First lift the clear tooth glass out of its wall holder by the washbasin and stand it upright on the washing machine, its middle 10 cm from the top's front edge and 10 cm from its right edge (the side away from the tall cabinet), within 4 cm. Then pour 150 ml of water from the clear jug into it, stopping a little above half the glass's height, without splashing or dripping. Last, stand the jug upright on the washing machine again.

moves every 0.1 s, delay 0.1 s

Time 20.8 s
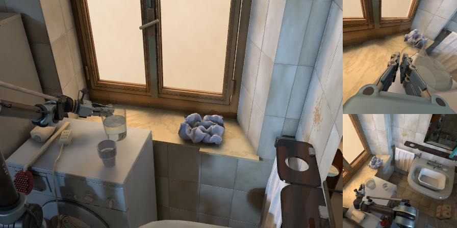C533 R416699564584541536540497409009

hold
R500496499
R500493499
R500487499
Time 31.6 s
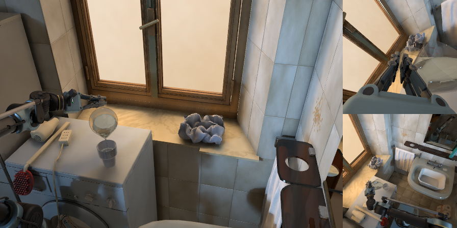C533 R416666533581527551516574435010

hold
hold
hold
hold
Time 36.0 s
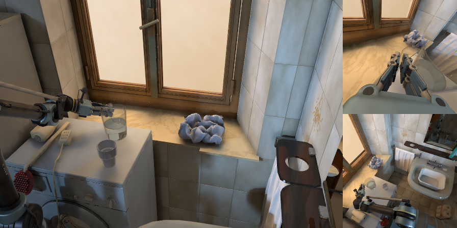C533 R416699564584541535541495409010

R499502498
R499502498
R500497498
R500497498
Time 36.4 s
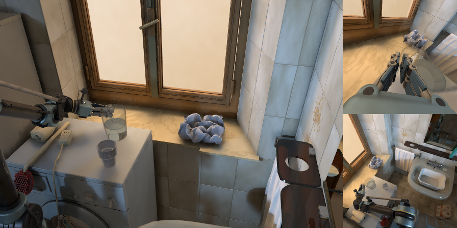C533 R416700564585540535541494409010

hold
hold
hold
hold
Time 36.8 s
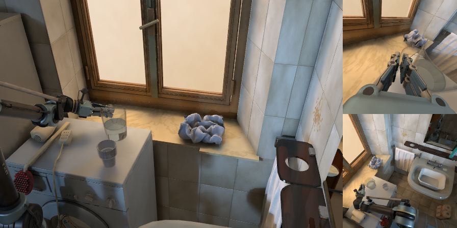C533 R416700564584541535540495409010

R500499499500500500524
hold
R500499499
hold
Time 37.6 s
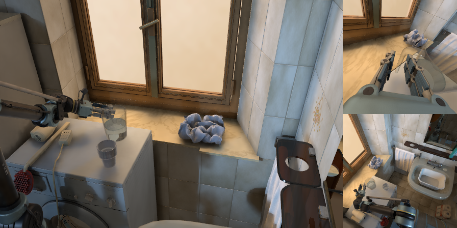C533 R417700563584541535540495409034

R496497498
R492495496
R486491493
R482488491
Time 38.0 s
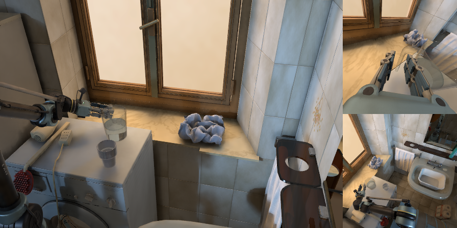C533 R415699563584541535540495409034

R476484488
R473479486500499500500
R475474485500493500500
R479470485500487500529
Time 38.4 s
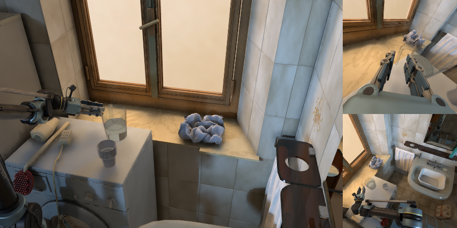C533 R404691558584541536542495409034

R485467485501484500500
R489465486501483500540
R493464485500485500540
R496464485500488500540
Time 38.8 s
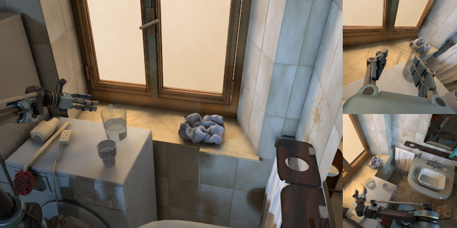C533 R398679553575541552559495419074

R498468487501492499531
R499473489501495499514
R500481492
R500487494
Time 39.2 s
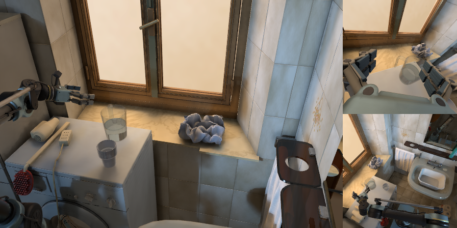C533 R397665547567541561569495428120

R500493497
hold
hold
hold
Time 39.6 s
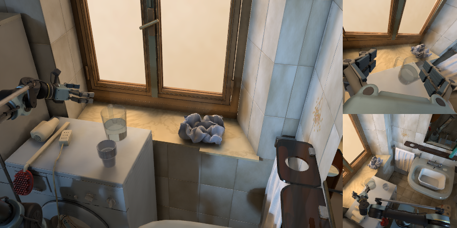C533 R397663546567541562569495428120

hold
hold
hold
hold
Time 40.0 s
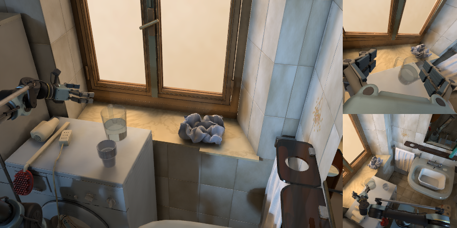C533 R397663546567541562569495428120

hold
hold
hold
hold
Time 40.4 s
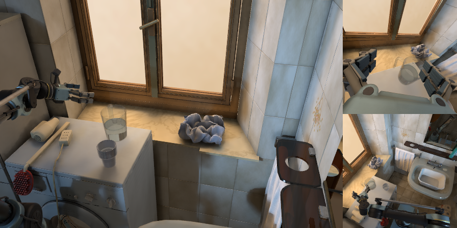C533 R397663546567541562569495428120

hold
hold
hold
hold
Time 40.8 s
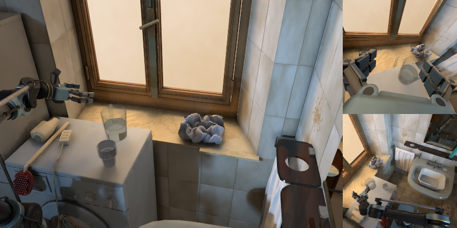C533 R397663546567541562569495428120

done
